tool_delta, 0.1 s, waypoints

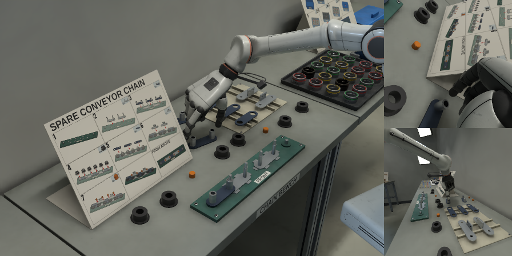R 63 914 1425, -11 98 14, -80 0 -60, 76, tips 21 0 177, 21 133 178, 9 62 105, -14 57 94, -30 55 85. Base. Camera 968, 2 54 84, 100 -3 0

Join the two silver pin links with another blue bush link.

R504500524499499500499i500500500m500500500r500500500l500500500 B500499500
